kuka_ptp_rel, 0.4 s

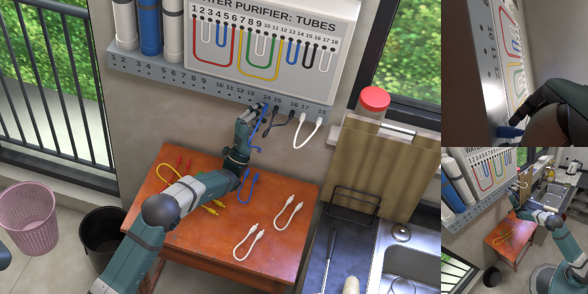R joints 13 46 81 -92 -21, 782 -162 423, 85 -41 32, -19 33 92, 15, tips 13 27 124, 15 68 125, 7 45 67. Torso joints 513. Base. Camera -333 -455 1649, 59 22 -78, 40 -91 4

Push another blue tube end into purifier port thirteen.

PTP_REL {A1 -0.36, A2 -3.30, A3 7.07, A4 -2.42, A5 -0.19}
GRIP(15.3)
SET_thumb({thumb_x 1.0, thumb_y 0.0, thumb_z 0.0})
SET_index({index_x 0.3, index_y -0.6, index_z 0.8})
SET_middle({middle_x 0.0, middle_y -1.5, middle_z 5.7})
